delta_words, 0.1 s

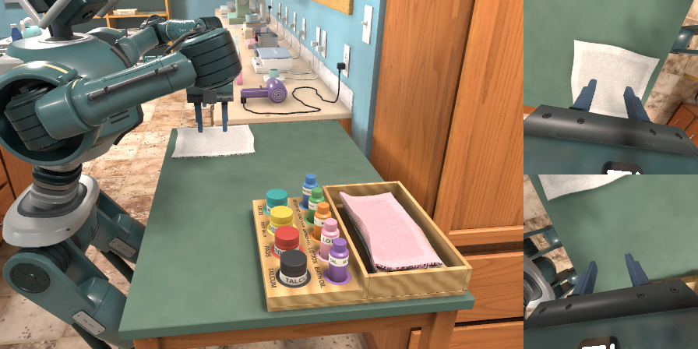R -133 372 1013, -2 100 5, 100 1 8, 51. L -149 372 1223, 1 100 -5, -100 0 -8, 50. Base. Camera 522, -1 45 89, 100 2 0

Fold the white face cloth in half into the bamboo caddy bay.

R away 1 L right 0 B497533505
